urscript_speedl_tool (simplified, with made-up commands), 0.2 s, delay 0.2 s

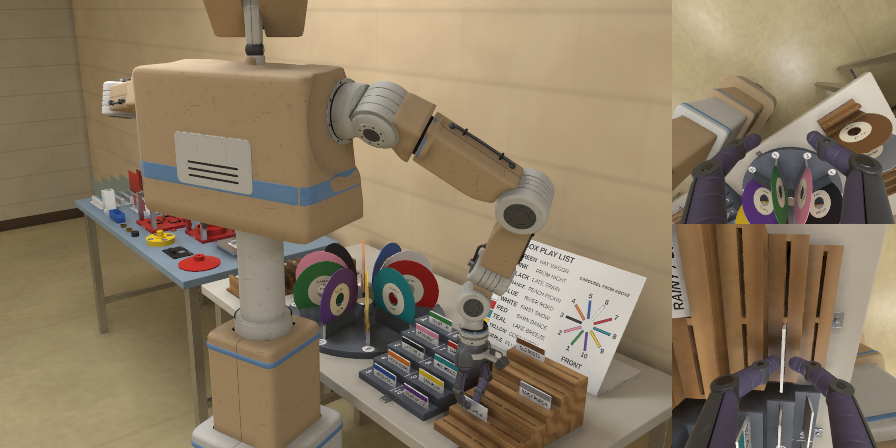R 284 810 1263, 4 100 3, -81 5 -59, 9, tips 0 -13 146, 0 13 146. L -363 569 1787, 0 100 -6, -3 6 100, 52, tips 0 34 146, 0 -34 146. Base. Camera 880, 0 31 95, 100 1 0

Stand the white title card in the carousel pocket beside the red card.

right: speedl(in_tool([0.000, 0.000, 0.000, 0.00, 0.00, 0.00]), a=5)
right: rq_move(254)
right: set_thumb([0.000, 0.016, 0.000])
right: set_index([0.000, -0.013, 0.001])
left: speedl(in_tool([0.000, 0.000, 0.000, 0.00, 0.00, 0.00]), a=5)
left: rq_move(149)
left: set_thumb([0.000, 0.000, 0.000])
left: set_index([0.000, 0.000, 0.000])
set_base([0.000, 0.000, 0.00])
